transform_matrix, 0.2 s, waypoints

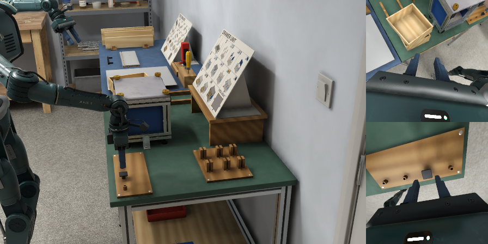R 511 -457 899, 0 0 -100, 1 -100 0, 41. L 353 323 1152, 49 -41 -77, -64 -77 0, 38. Base. Camera 476 -1816 1641, 17 90 -41, 98 -19 -2
right matrix: 1.000 0.006 -0.003 0.511 0.006 -1.000 0.002 -0.457 -0.003 -0.002 -1.000 0.899; gripper: 0.041
left matrix: 0.588 -0.641 0.493 0.353 -0.495 -0.767 -0.408 0.323 0.640 -0.004 -0.768 1.152; gripper: 0.038
base: 0.000 0.000 0.000

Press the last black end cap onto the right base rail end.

right matrix: 1.000 0.004 -0.001 0.511 0.004 -1.000 -0.003 -0.457 -0.001 0.003 -1.000 0.899
left matrix: 0.588 -0.641 0.493 0.353 -0.495 -0.767 -0.408 0.323 0.640 -0.004 -0.768 1.151
